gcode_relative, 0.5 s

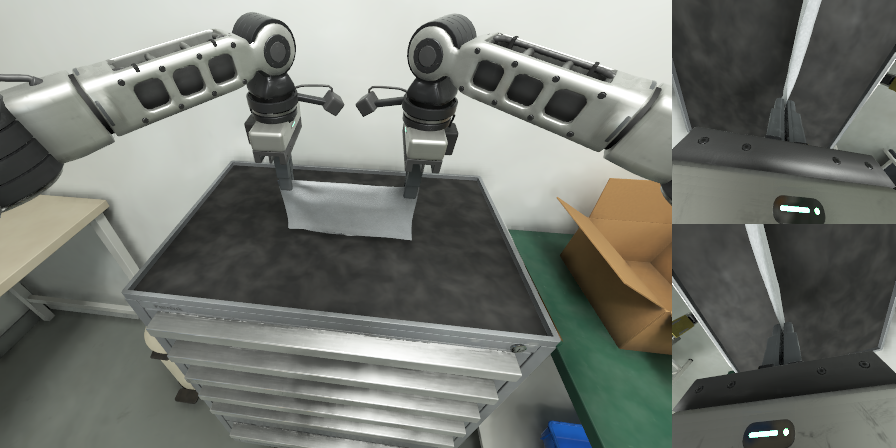R 543 -99 727, 10 -1 -99, 99 -7 10, 2. L 557 113 727, 11 -1 -99, -99 7 -11, 2. Base. Head 3 40. Camera 125 4 997, 76 4 -64, 5 -100 0

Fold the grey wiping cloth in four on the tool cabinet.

T1 G91 G1 X0.0 Y0.0 Z0.0 A0.0 B0.0 C0.0 S0.0
T2 G91 G1 X0.0 Y0.0 Z0.0 A0.0 B0.0 C0.0 S0.0
